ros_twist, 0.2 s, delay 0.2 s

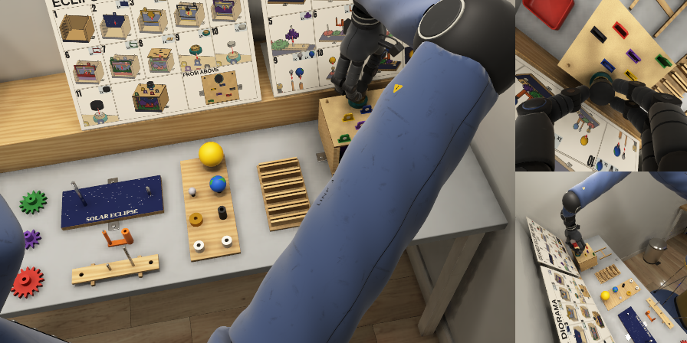R 933 -138 165, 0 0 -100, -95 30 0, 30, tips 0 -28 176, 15 25 177, -15 25 178. Base. Camera 52 -385 1096, 50 30 -81, 44 -90 -6

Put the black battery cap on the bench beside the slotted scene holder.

twist: {linear: {x: -0.101, y: 0.139, z: 0.022}, angular: {x: -0.01, y: -0.01, z: -0.66}}
gripper: {position: 0.016}
thumb: {thumb_x: 0.000, thumb_y: 0.000, thumb_z: 0.000}
index: {index_x: 0.000, index_y: 0.000, index_z: 0.000}
middle: {middle_x: 0.000, middle_y: 0.000, middle_z: 0.000}
cmd_vel: {linear: {x: 0.000, y: 0.000}, angular: {z: 0.00}}
